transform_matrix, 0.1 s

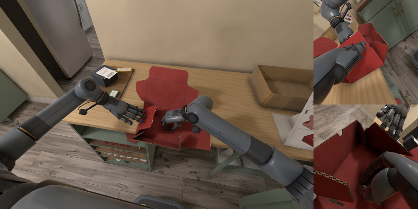R 470 18 817, 0 1 -100, 7 100 1, 8, tips 18 37 121, 25 60 123, 6 63 123, -13 41 66. L 445 248 859, 1 -9 -100, -9 99 -9, 28, tips 58 -103 74, 33 -143 96, 6 -152 102, -22 -144 97. Base. Head 12 50. Camera 123 17 1409, 63 13 -77, 21 -98 0
right matrix: -0.998 0.070 0.000 0.470 0.070 0.998 0.006 0.018 0.001 0.006 -1.000 0.817; gripper: 0.008; thumb: 0.018 0.037 0.121; index: 0.025 0.060 0.123; middle: 0.006 0.063 0.123; ring: -0.013 0.041 0.066
left matrix: -0.996 -0.086 0.013 0.445 -0.087 0.992 -0.091 0.248 -0.005 -0.092 -0.996 0.859; gripper: 0.028; thumb: 0.058 -0.103 0.074; index: 0.033 -0.143 0.096; middle: 0.006 -0.152 0.102; ring: -0.022 -0.144 0.097
base: 0.000 0.000 0.000
head: 0.207 0.873

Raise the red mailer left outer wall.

right matrix: -0.998 0.069 -0.008 0.469 0.069 0.998 -0.001 0.016 0.008 -0.001 -1.000 0.807; gripper: 0.019; thumb: 0.017 0.029 0.124; index: 0.025 0.064 0.124; middle: 0.006 0.065 0.124
left matrix: -1.000 -0.025 0.000 0.453 -0.025 0.999 0.048 0.231 -0.001 0.048 -0.999 0.859; gripper: 0.029; index: 0.034 -0.143 0.096; middle: 0.006 -0.153 0.101
